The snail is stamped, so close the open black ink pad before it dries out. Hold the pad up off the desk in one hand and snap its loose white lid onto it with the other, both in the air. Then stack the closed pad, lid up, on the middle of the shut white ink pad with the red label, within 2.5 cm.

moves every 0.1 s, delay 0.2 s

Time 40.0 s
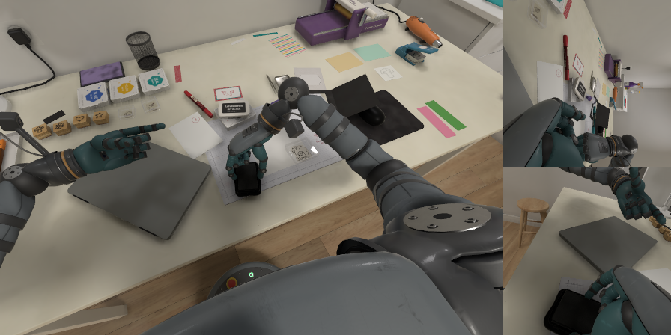C560 R493618310503593463400500492034t516513625i515578626m507545563r490543556l478542551e565593294 L442585316595471506487443419070t515512623i516398625m506456574r490460566l478461559e397584225

R481471502495507502500 L475478487494497485500e503507488
R476468503493509502500 L478480488494497484500e504509489
R471466504492511503500 L483485490493497484500e506510491
R467465504492513504500 L488490493493497484500e508511492
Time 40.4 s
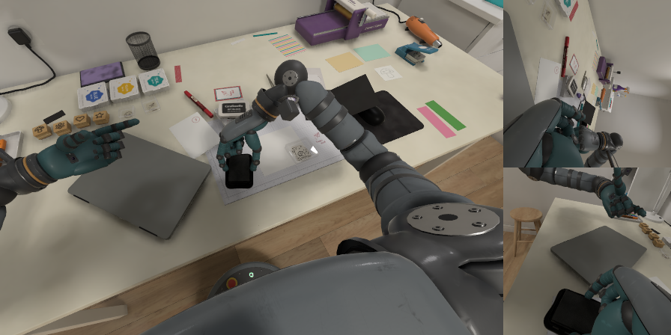C560 R488607311498591458400498499034t516513625i515578626m507545563r490543556l478542551e560591298 L431575311588454512480440423070t515512623i516398625m506456574r490460566l478461559e397584219

R465465504491514504500 L495495495494497484500e510514493
R465465504490514504500 L500500497494497484500e512517494
R465465504491513504500 L504502498493497484500e515518494
R465465504491514504500 L505503499493497484500e517518494
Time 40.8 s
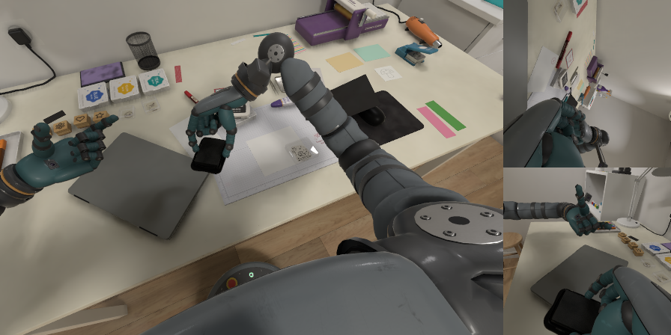C559 R478586319483583447402494521034t516513625i515578626m507545563r490543556l478542551e554584311 L432566314571434523466439429070t515512623i516398625m506456574r490460566l478461559e409588219

R465464504491514504500 L506504499494497484500e518518495
R466465504491514504500 L506504499493497484500e518517494
R467467503491513504500 L506504499493497485500e519516494
R470469503492512504500 L506503499494497485500e520515495
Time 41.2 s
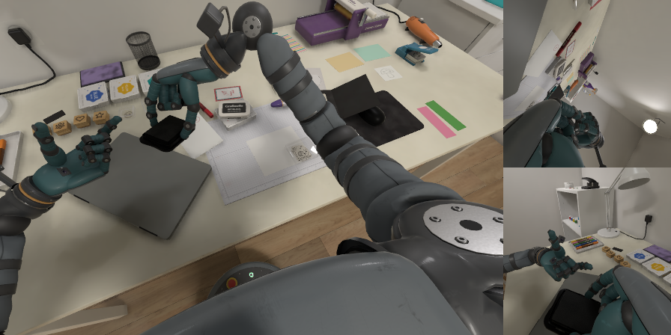C559 R463572320469575441408493539034t516513625i515578626m507545563r490543556l478542551e545580314 L433567314554422532456441432070t515512623i516398625m506456574r490460566l478461559e415593216

R475474502493511503500 L506502500494498485500e520514496
R481479501495508503500e491486505 L506500501494498486500e519512497
R487485501496506502500e497487505 L506497502495498488500e513508498
R493491501497504501500 L506494503496498490500e506504499
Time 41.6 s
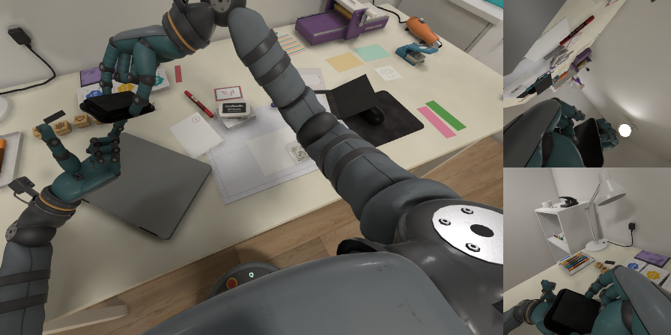C559 R449558322455565439417495556034t516513625i515578626m507545563r490543556l478542551e535574316 L434569315533416543445446436070t515512623i516398625m506456574r490460566l478461559e424600213

R497496500499502501500 L505494504497498493500e502502501
L504493504497499496500e500500502
R501499499 L503493503498500498500e498499504
L503494502e497499504
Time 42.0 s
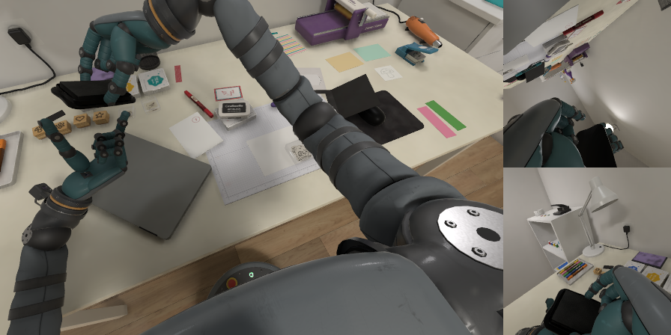C559 R444553322450562439421496561034t516513625i515578626m507545563r490543556l478542551e534570318 L435567317518415549439451438070t515512623i516398625m506456574r490460566l478461559e428602212

L502497501
hold
hold
L501499499
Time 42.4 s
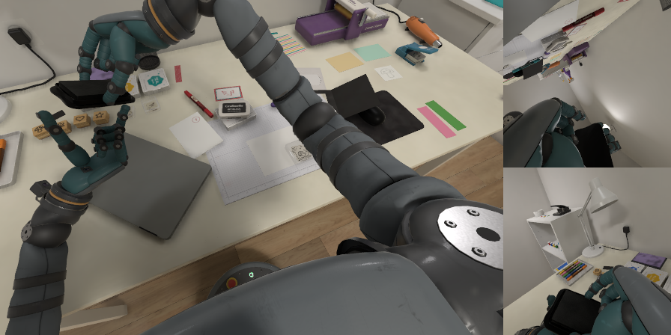C559 R444553322449562440421496562034t516513625i515578626m507545563r490543556l478542551e534570318 L436564318516415551438452438070t515512623i516398625m506456574r490460566l478461559e427602213

hold
R503500500 L502499501
hold
L502500500
R502499499
hold
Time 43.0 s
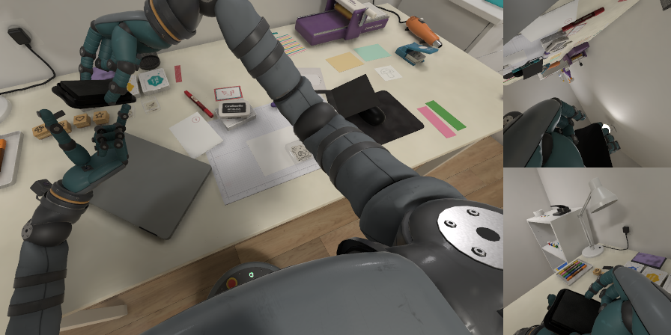C559 R444553323449562440421496562034t516513625i515578626m507545563r490543556l478542551e534570318 L436564319516415550438452438070t515512623i516398625m506456574r490460566l478461559e427602213

hold
Lt500502500i500494498m500500502
Lt500508497i501486494m499496513r499500507l501500502
Lt499515492i503480489m498468537r498487533l500498521
Rt502520497m500500499 Lt502519487i505479485m498436536r495448548l496471543
Lt501516487i504483487m499424516r498421531l491430532
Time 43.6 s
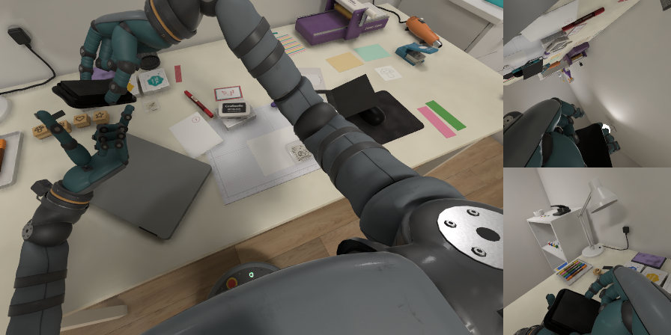C559 R444553323449562440421496562034t516513625i515578626m507545563r490543556l478542551e534570318 L436564318516415550438452438080t515517621i516390622m505454584r490460571l479462562e427602213

Li503490491m500449498r500427503l489421502
Lt498503496i501496496m500478494l495447480
Lt497501499m500491496r501484492
Lt500499500i500505503m500498500r500498500l503499499
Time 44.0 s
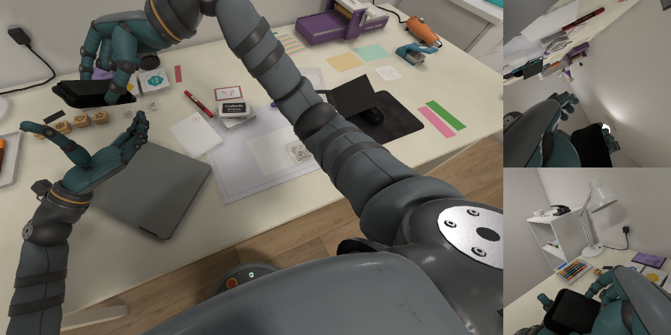C559 R444553323449562440421496562034t516513625i515578626m507545562r490543556l478542551e534570318 L436564318516415550438452438096t516536607i521370608m504376611r487378610l469386595e427602213

R500503498 Lt501494506i500508506m500503504r500504504l502504505
R498507496 Lt501490508
R496513494 Lt500492506i500505504m500505504r500505504
R493520492e502511495 Lt500498501i500504503m500505504r500505504
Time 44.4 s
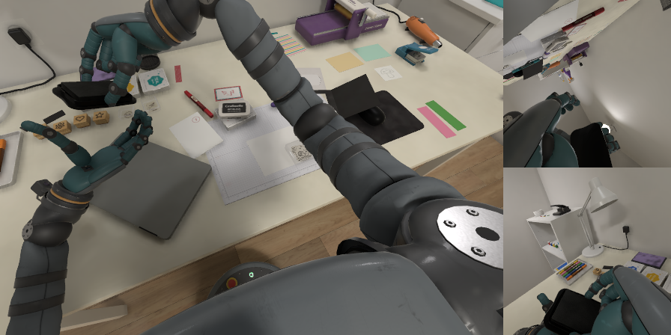C559 R444554322449562440421496562034t516513625i515578626m507545562r490543556l478542551e534571317 L436564318516415550438452438096t515532610i521376612m504374612r488374609l471382591e427602213

R492523490e505509497 Lt500501500
R492523490e505509496 Lt500500501
R494519492e502509495 Lt500499501
R496514494500500501500 Lt500501499i500501501m500501500
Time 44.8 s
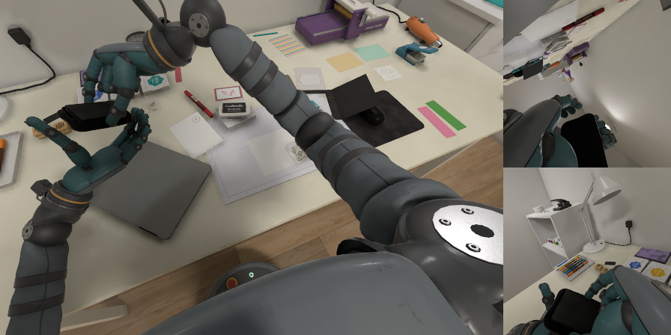C559 R440563319450562440421496561034t516513625i515578626m507545562r490543556l478542551e535575316 L436564318516415551438452438096t515528614i521381615m504380617r488379613l471383592e427602213

R498509496 Li500500501
R499505497t501518497i501482497 Lt500499501i501500500
Rt500508499i500492499 Li500500499
Rt500499500i501500500 Lt500498501i500501500m500499500
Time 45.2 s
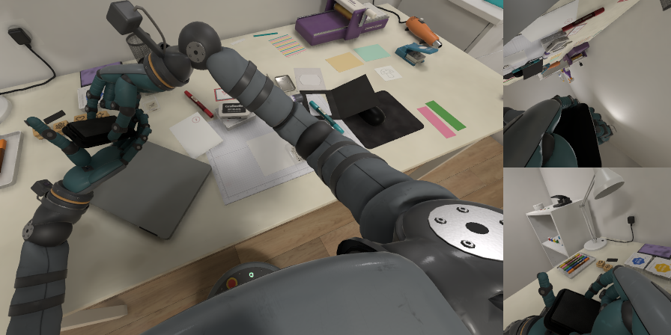C559 R438569317449561440421495562034t516513625i515578626m507545562r490543556l478542551e536579314 L436565318516415551438451439096t515528614i521380616m504381617r488380613l471383592e427602213

Rt500499500i501501500
Rt500499500i500502500
Rt500499500i500502500
Rt500497500i500504500
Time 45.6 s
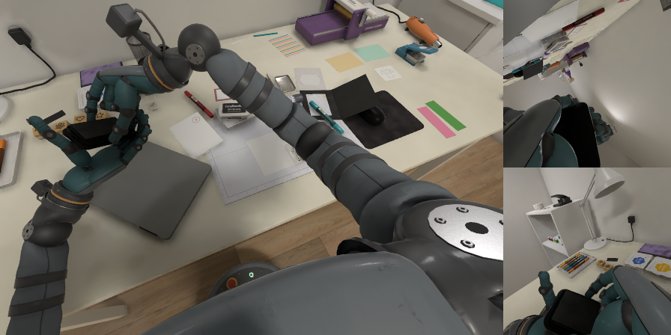C559 R438569316449561440421495561037t516510624i515580626m507545562r490543556l478542551e536579314 L436565318516415551438451439096t515526615i521380616m504380617r488380613l471383592e427602213

Rt500492500i500509500m500499505r500498503l501498503
Rt500492500i500510500m500499506r500497504l500498504
Rm500500507r500498506l501498507 Li499501501
Rm500500506
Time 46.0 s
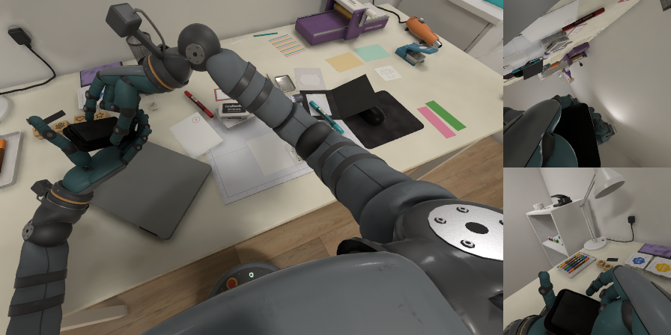C559 R438569316449561440421495561046t516505625i515587626m507544565r490542558l478541553e536579314 L436565318516415551438451439096t515526615i521380616m504380617r488380613l471383592e427602213

Rt499500500m500500505l501499505
Rr500500502l500500505
Rr500500502l500500502
Rm500500501r500500502l500500499 Li500502500
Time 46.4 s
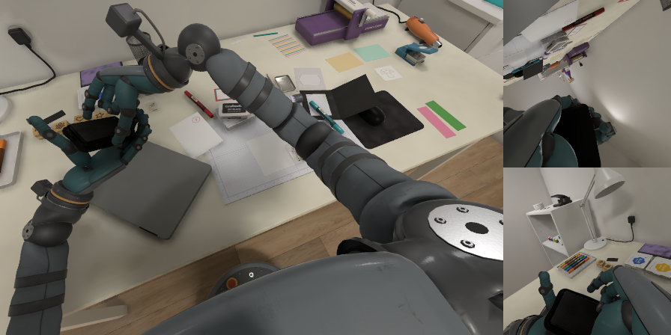C559 R438569316449561440421495561051t515502625i515591626m507544573r490540563l479539560e536579314 L436565318516415551438451439096t515526615i521380616m504380617r488380613l471383592e427602213

Rr500500502
hold
hold
R503496501t500498500i500502500
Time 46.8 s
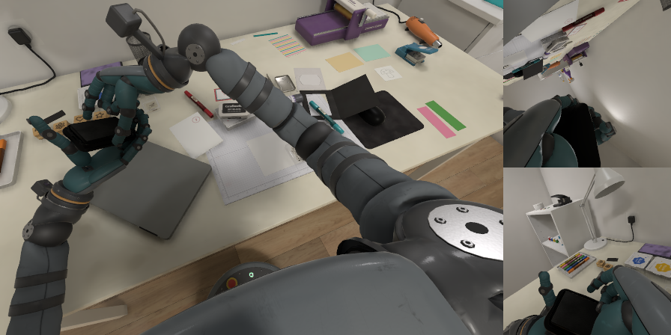C559 R438569316449561440421495561051t515502625i515591626m507544574r490540566l479539560e536579314 L436565318516415551438451439096t515526615i521381615m504380617r488380613l471383592e427602213

R504492503 Li500501501
R507488505
R510486508500501499500 Li500499500
R514486512501503498500
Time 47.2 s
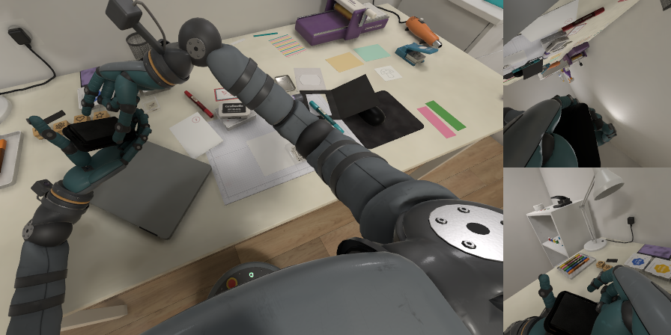C559 R439567318449561440421495561054t515500625i515593626m507544574r490540566l479539560e536577315 L436565318516415550438452438096t515526615i521382616m504380617r488380613l471383592e427602213

R518489516502505497500
R523495520502507495500
R526502524503509493500
R529509526504512492500
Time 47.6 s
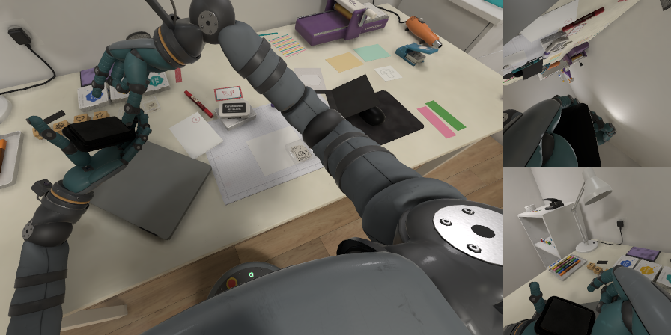C559 R445562324448564444425497566054t515500625i515593626m507544574r490540566l479539560e539574317 L436565318516415550438452438096t515526615i521381616m504380617r488380613l471383592e427602213

R531515528504513491500
R531519528504514490500
R531520528504514489500
R531521529504514489500
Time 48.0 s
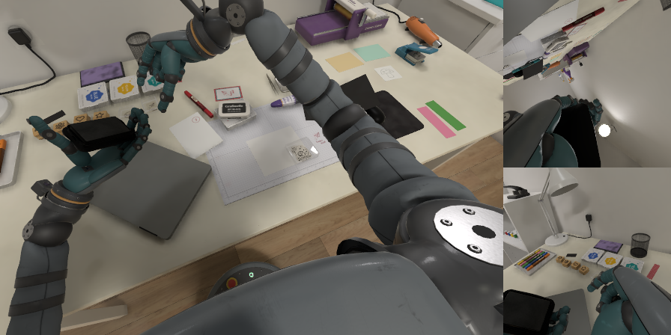C559 R458568337448574457438502579054t515500625i515593626m507544574r490540566l479539560e548572318 L436565318516415550438451438096t515526615i521381616m504380617r488380613l471383592e427602213

R531520529505515490500 Li501500500
R531520528505515490500
R530520528505514489500
R530520529505514489500
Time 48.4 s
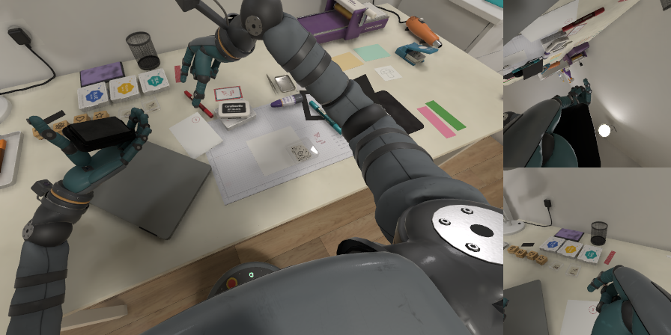C560 R464581345453584474458505591054t515500625i515593626m507544574r490540566l479539560e549575312 L429568313516415551438451438096t515526615i521381616m504380617r488380613l471383592e420606207

R530519528504514490500 Li499500500
R528521526504513490500
R524523523504512491500
R519524519503510493500
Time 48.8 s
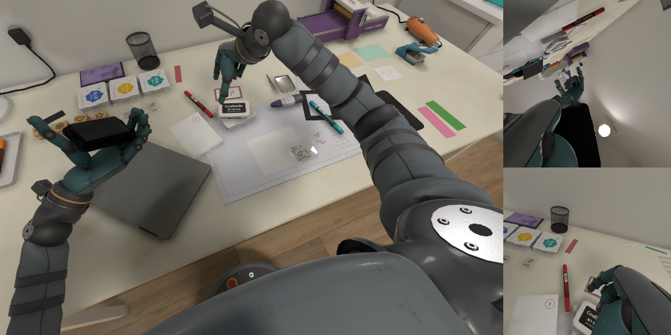C560 R478591359463592489479504598054t515500625i515593626m507544574r490540566l479539560e554574311 L429568313516415551438451438096t515526615i521380616m504380617r488380613l471383592e420606207

R514523513503507495500
R509520508502504497500
R505517504501502498500
R502512501
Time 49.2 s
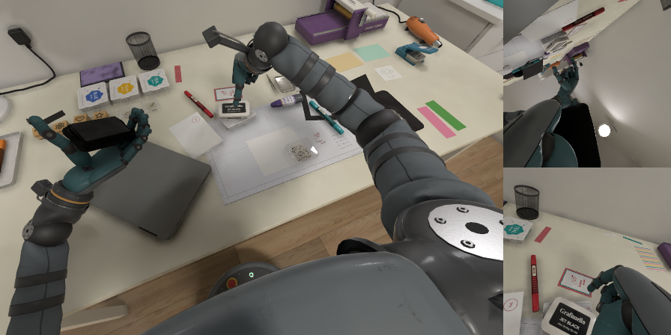C560 R486601367472596497493500600054t515500625i515593626m507544574r490540566l479539560e556576310 L429568313516415551438451438096t515526615i521380616m504380617r488380613l471383592e420606207

R500508499
R500504499
hold
hold
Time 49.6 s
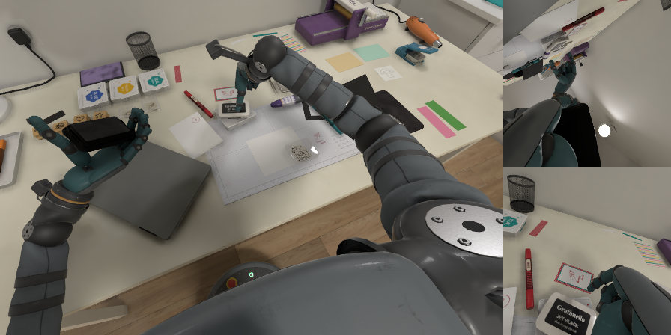C560 R486607368473596498494500600054t515500625i515593626m507544574r490540566l479539560e556578309 L429568313516415551438451438096t515526615i521380616m504380617r488380613l471383592e420606207

hold
hold
hold
R499499499
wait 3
R500504499
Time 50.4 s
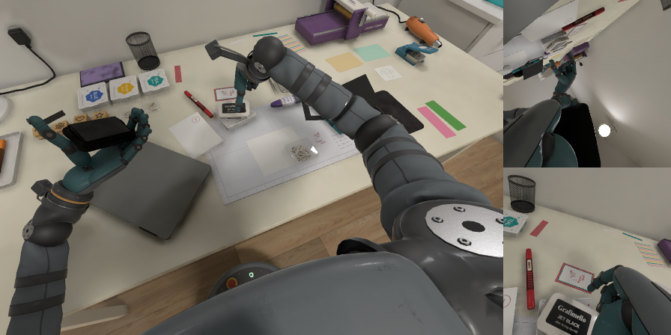C560 R486607368473596498494500600054t515500625i515593626m507544574r490540566l479539560e556579309 L429568313516415551438451438096t515526615i521380616m504380617r488380613l471383592e420606207

R499509499e500501500
R497514498
R496517499
R495518499
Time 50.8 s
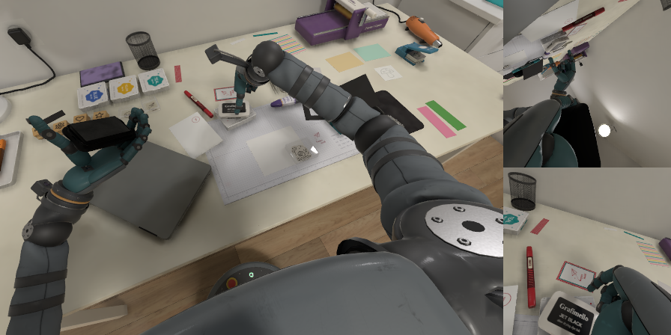C560 R486609368473596498494500600054t515500625i515593626m507544574r490540566l479539560e556579309 L429568313516415551438451438096t515526615i521380616m504380617r488380613l471383592e420606207

R497515499
R498509499
R499505498
hold
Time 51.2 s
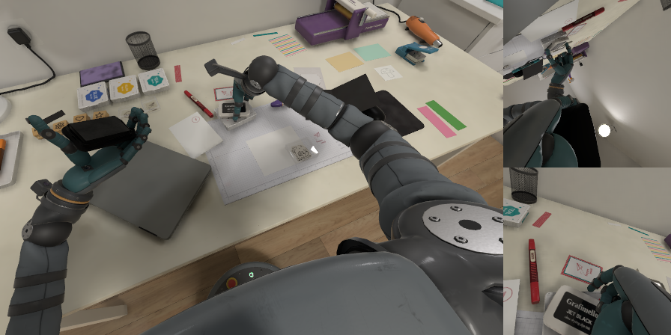C560 R484617368473596498494500600054t515500625i515593626m507544574r490540566l479539560e555582307 L429568313516415551438451438096t515526615i521380616m504380617r488380613l471383592e420606207

R500500499
Rt500502500i500498500
Rt500504500i500496500
Rt500504500i500496500
Rt500504500i499496500
Rt500504500i500496500
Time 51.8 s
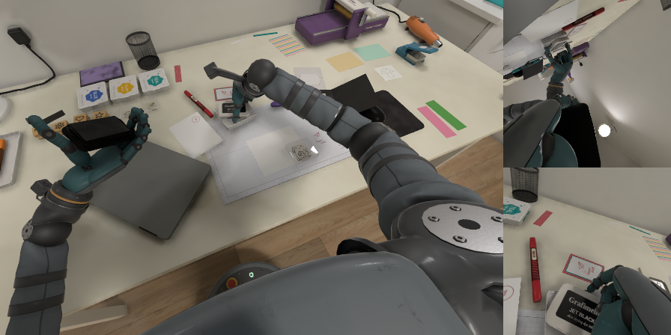C560 R483617368473596498494500600050t515503625i515590626m507544574r490540566l479539560e555582307 L429568313516415551438451438096t515526615i521380616m504380617r488380613l471383592e420606207

Rt500504500i500496500
Rt500504500i500496500
Rt500504500i500496500
Rt500504500i500496500
Rt500502500i500498500
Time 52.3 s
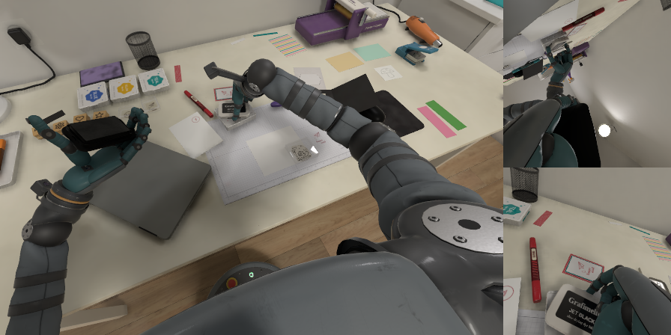C560 R483617368473596498494500600041t515508624i515584626m507544574r490540566l479539560e554582307 L429568313516415551438451438096t515526615i521380616m504380617r488380613l471383592e420606207

Rt501507500i501493500m500500498r500500498l500501498
Rt501512499i501488499m500500497r500500497l501500497
Ri501487499m500500497r500500497l501501497
Rt501514499i501486499m500500497r500500497l501501497
Rm500500497r500500497
Rm500500497r500500497l500500498
Rt500514499m500500497r500500497l500500498
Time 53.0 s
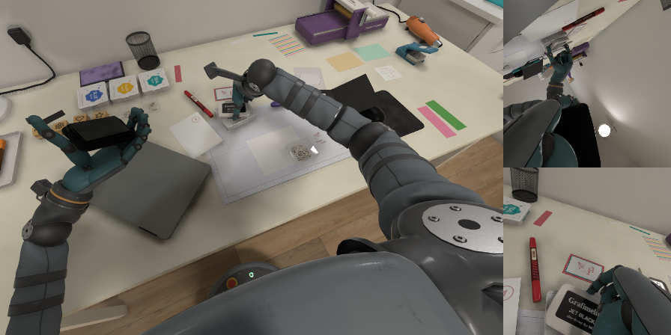C560 R483617368473596498494500600039t515510624i515583625m507544570r490540562l479540556e555582307 L429568313516415551438451438096t515526615i521380616m504380617r488380613l471383592e420606207

hold
R500496499m500500497r500501497l500501498
R500492499
R500486498t501514499m500500497l500501498
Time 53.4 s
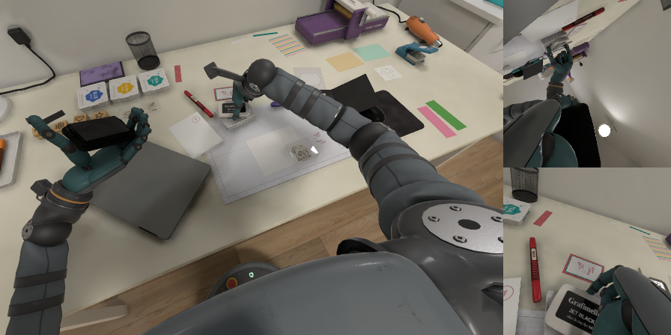C560 R483617368473596498494500600039t515510624i515583625m507544567r490540559l479540553e555582307 L429568313516415551438451438096t515526615i521380616m504380617r488380613l471383592e420606207

R499481496500499501500m500501498r499501499
R495474493500498502500
R492468490499496503500
R489463486499494504500r500502499
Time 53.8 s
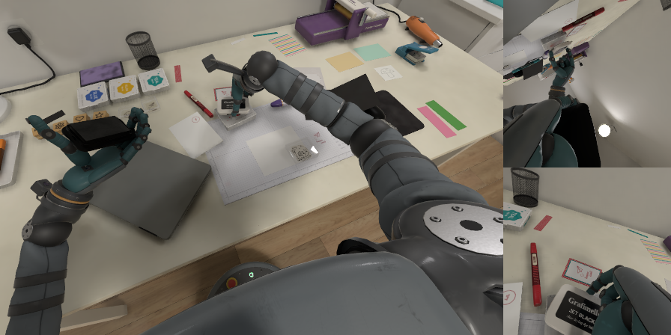C560 R483612367472596498493500600039t515510624i515583625m507544563r490541557l478541551e555580308 L429568313516415551438451438096t515526615i521380616m504380617r488380613l471383592e420606207

R486460483499492505500
R483460479499491506500e496487507
R481461476499490507500
R479464474498488507500
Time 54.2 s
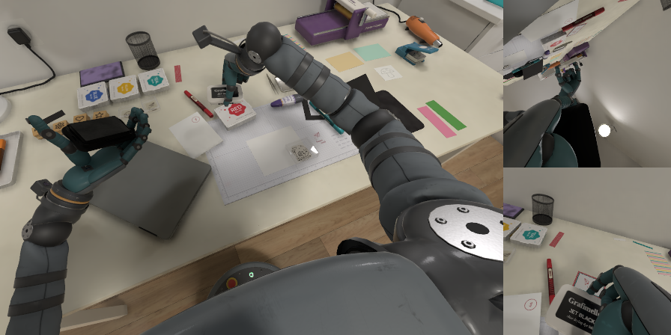C560 R477594361466594494483500599039t515510624i515583626m507545563r490543556l478541551e553574311 L429568313516415550438451438096t515526615i521380616m504380617r488380613l471383592e420606207

R477467473498487508500
R476472471498487508500
R475476469498487509500
R473479468498486510500
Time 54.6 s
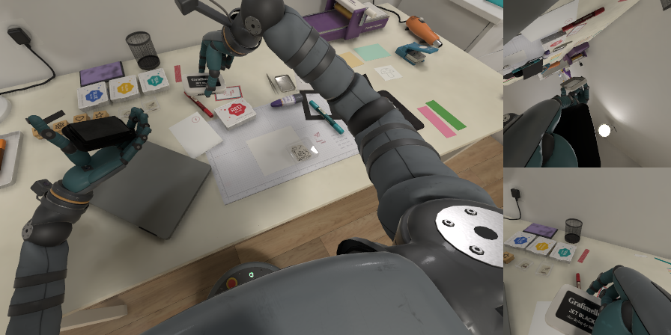C560 R468580350458590486468500595039t515510624i515583626m507545563r490543556l478541551e551572313 L429568313516415550438451438096t515526615i521380616m504380617r488380613l471383592e420606207

R472482467498485510500
R472483467499485510500
R472484467498485510500
R472486468498486509500
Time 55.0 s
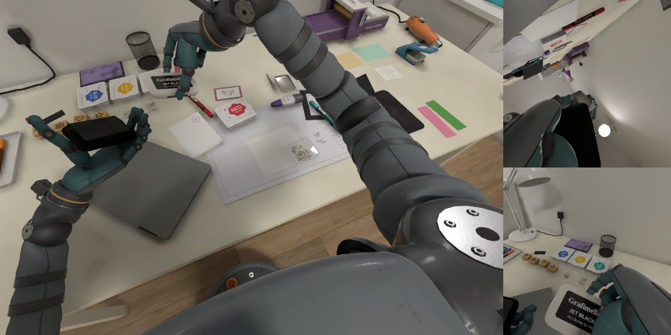C560 R454569334450582472446496584039t515510624i515583626m507545563r490543556l478541551e543573314 L429568313516415550438452438096t515526615i521380616m504380617r488380613l471383592e420606207

R474488470498487508500
R477493473498489508500
R480499477499491506500
R483505482499493504500
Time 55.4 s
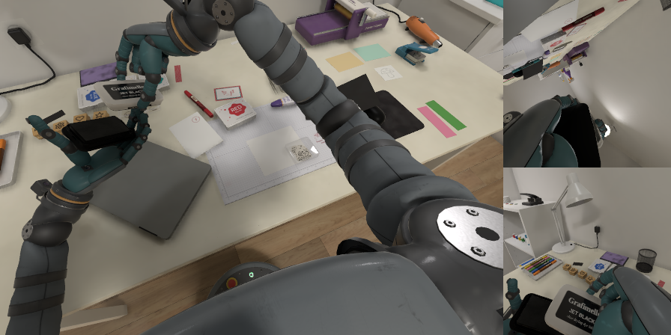C559 R449559326447574458430490571039t515510624i515583626m507545563r490543556l478541551e542571318 L436564318516415550438452438096t515526615i521380616m504380617r488380613l471383592e427602213

R487509487500496503500
R491511491
R495510493500500501500
R497508496
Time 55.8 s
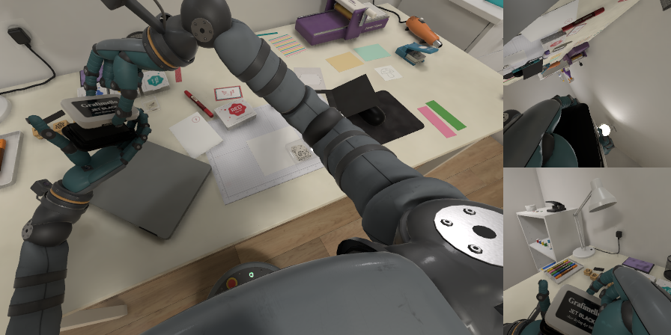C559 R442561319447571453425487565039t515510624i515583626m507545563r490543556l478541551e538574317 L436564319516415550438452438096t515526615i521380616m504380617r488380613l471383592e427602213

R499506498
R500503499
Rt502514499
hold
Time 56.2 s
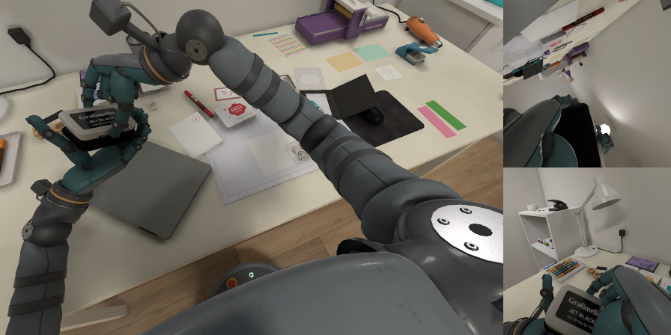C559 R440565317446570453425486565039t515510624i515583626m507545563r490543556l478541551e537576315 L436564318516415550438452438096t515526615i521380616m504380617r488380613l471383592e427602213

hold
hold
hold
R502499500
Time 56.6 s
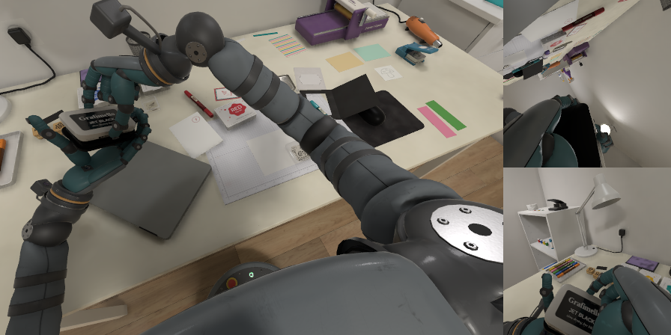C559 R440565317446570453425486565039t516510624i515583626m507545563r490543556l478541551e537576315 L436564318516415550438452438096t515526615i521380616m504380617r488380613l471383592e427602213

R503500500
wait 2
R501499499
hold
R500500499501499500500
R499502499501499501500
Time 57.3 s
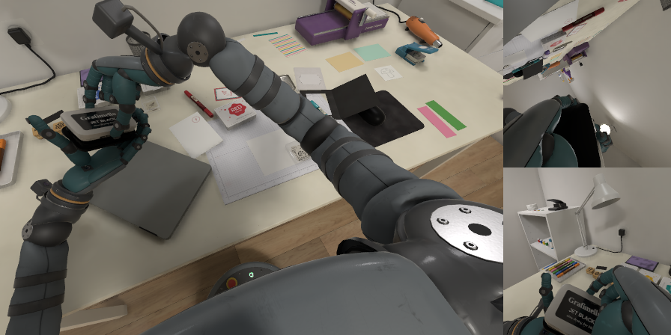C559 R440565317446570453425486565039t516510624i515583625m507545563r490543556l478541551e538576315 L436564318516415550438452438096t515526615i521380616m504380617r488380613l471383592e427602213

R499503498
R499504498501500501500
R499504498
R499504498
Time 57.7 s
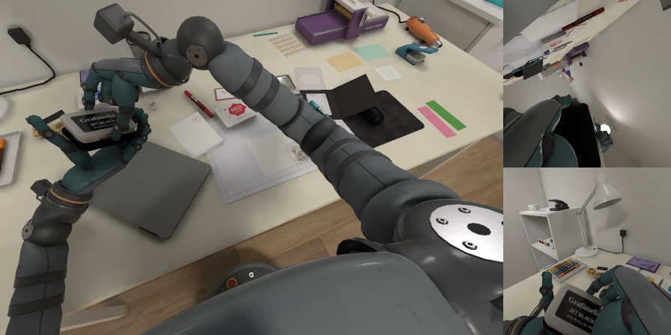C559 R440566317446570453425485564039t516510624i515583626m507545563r490543556l478541551e538577315 L436564318516415550438452438096t515526615i521380616m504380617r488380613l471383592e427602213

R499504498
R499504498
R499504498
R500504498
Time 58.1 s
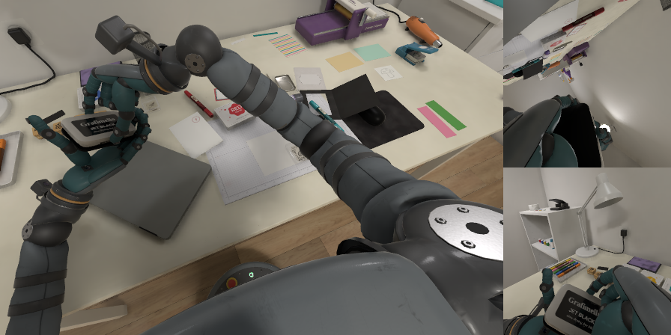C559 R438569316446570454425484564039t516510624i515583625m507545563r490543556l478541551e537579314 L436564319516415550438452438096t515526615i521380616m504380617r488380613l471383592e427602213

hold
R501501498 Li500501501r499500500
Rt500513499 Lm500503502l501502502
Lt500497501i500503501m500501500l501505505
Lt500493503i500504502m500502500r501501500
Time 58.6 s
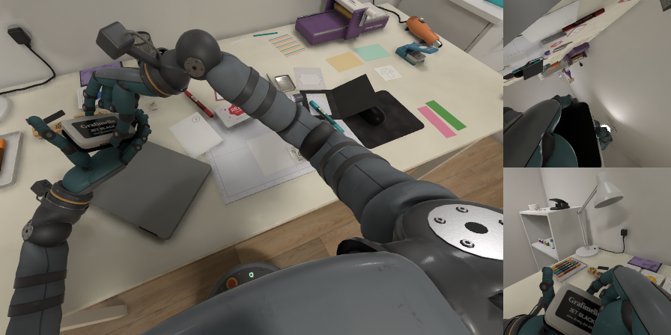C559 R438569316446570454425484564039t516510624i515583625m507545563r490543556l478541551e537579314 L436565318516415551438451439096t515526615i521380615m504380617r488379613l471383592e427602213

hold
hold
Lt499497501i499503501
Lt499498501
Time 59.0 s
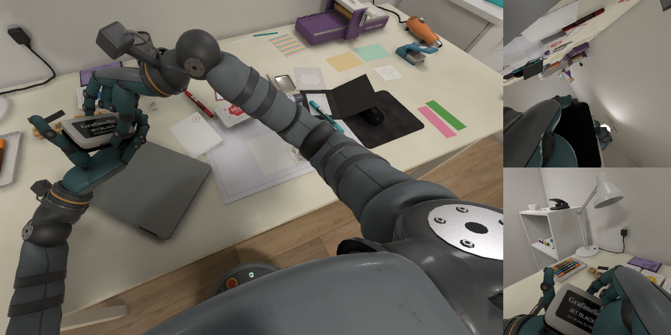C559 R438569316446570454425484564039t516510624i515583625m507545563r490543556l478541551e537579314 L436565318516415550438451439096t515522617i522382616m504382617r488380613l472388597e427602213

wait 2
R500502498t500524497i502476496m500500501r500499501l500500501 Lt501498501i499502501m500501501r500501501l500501501
R499504497t501538492i503463491
R499506497t502542489i504459488 Li499503502r499500500
R498508496t502543488i505458487r500501499
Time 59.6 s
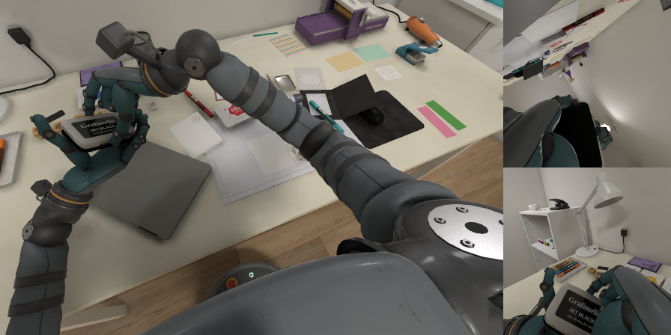C559 R438569316446570454425484564039t516510624i515582625m507545563r490543556l478541551e537579314 L436565318516415550438451438096t515521617i521383616m504383618r488380613l472389597e427602213

R498509496m500500499l500500499
R497510496
R497511495
R497513494
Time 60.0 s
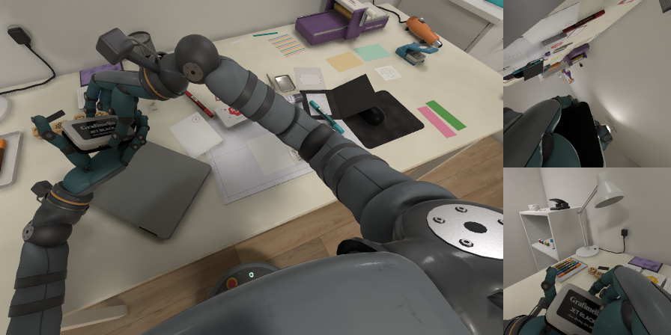C559 R437570316445570454425483564038t516511624i513582625m507545564r490543556l478541551e537580313 L436566318516416551438451439096t517521617i521382616m504383618r487380613l472389598e427602213

R496514494
R496515493499499498500 Lt498497501i499504502
R496516492
R495517492
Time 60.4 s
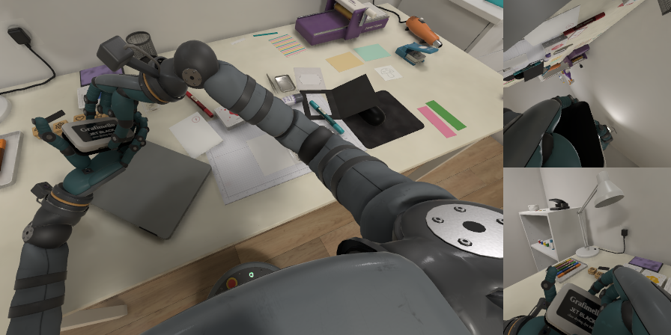C559 R436572315444570455425482564038t516511624i513582625m507545563r490543556l478541551e537581313 L435567318516416551438450439096t517521617i522381616m504383618r487380613l472389598e427602212

R495517492
R496516492
R502499499500500500500 L501499499500500500500
hold
